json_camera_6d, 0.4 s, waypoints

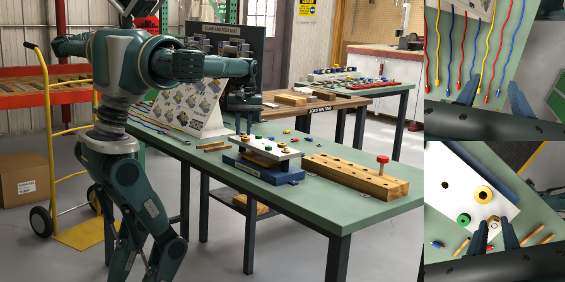R 103 -32 1557, -3 96 27, -100 -4 1, 24. L -379 -302 2166, -3 96 28, -81 14 -57, 50. Base. Camera 506, 3 -96 -28
{"right": {"position": [0.103, -0.032, 1.557], "rotation": [-0.024, 0.274, -0.962, -0.999, -0.036, 0.015], "gripper": 0.024}, "left": {"position": [-0.379, -0.302, 2.166], "rotation": [0.587, 0.243, -0.773, -0.809, 0.136, -0.572], "gripper": 0.050}, "base": [0.000, 0.000, 0.000]}

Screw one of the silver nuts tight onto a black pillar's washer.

{"right": {"position": [0.103, -0.032, 1.557], "rotation": [0.724, 0.208, -0.657, -0.689, 0.181, -0.702], "gripper": 0.024}, "left": {"position": [-0.379, -0.301, 2.166], "rotation": [0.587, 0.243, -0.773, -0.809, 0.136, -0.572], "gripper": 0.050}, "base": [0.000, 0.000, 0.000]}
